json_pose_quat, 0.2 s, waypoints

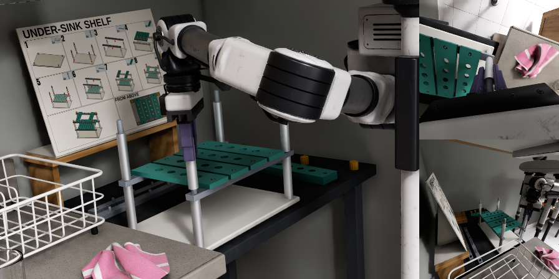R 532 219 1067, -1 0 -100, -51 86 0, 18. Base. Camera -320 1098 1406, 65 -72 -25, -75 -65 -9
{"arm": {"position": [0.532, 0.219, 1.067], "rotation": [0.004, 0.263, -0.965, 0.001], "gripper": 0.018}, "base": [0.000, 0.000, 0.000]}

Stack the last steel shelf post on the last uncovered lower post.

{"arm": {"position": [0.532, 0.219, 1.062], "rotation": [0.003, 0.263, -0.965, 0.001], "gripper": 0.000}}
